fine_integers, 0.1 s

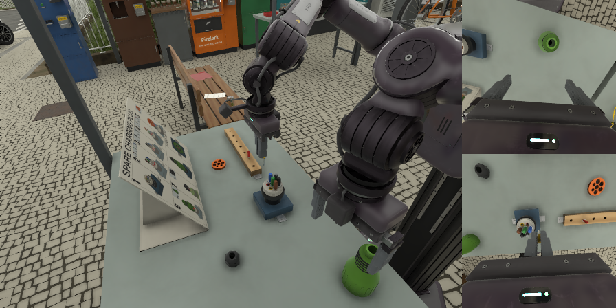R 520 -71 181, 0 0 -100, 21 -98 0, 7. L 444 221 204, 0 0 -100, -36 93 0, 110. Base. Camera 633 435 583, -5 -79 -62, -99 13 -9
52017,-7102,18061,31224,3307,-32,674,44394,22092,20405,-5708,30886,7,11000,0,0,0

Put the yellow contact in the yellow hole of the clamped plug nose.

51390,-3019,18099,31270,3321,-12,33,44409,22123,20389,-5709,30886,17,11000,1,11,1
